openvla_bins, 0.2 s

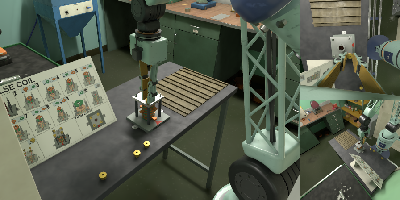R -6 -18 997, 0 83 55, 60 44 -67, 24. Base. Camera 693, 0 -83 -55

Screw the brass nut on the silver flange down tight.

128 128 128 128 180 163 27 128 128 128
